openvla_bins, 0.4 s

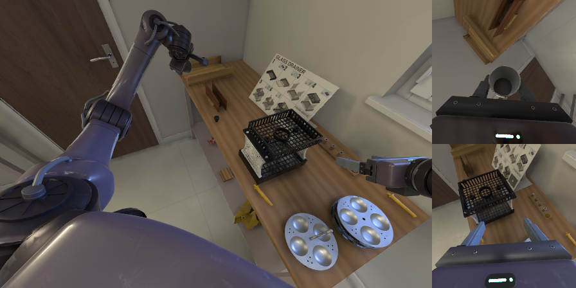R 369 44 415, -4 -10 99, 100 -5 4, 86. L -143 -338 703, -14 -11 98, -44 90 4, 55. Base. Head 27 50. Camera 665, 0 -63 -77

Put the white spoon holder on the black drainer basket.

128 128 128 128 128 128 200 200 136 122 133 158 81 119 128 128 128 128 128
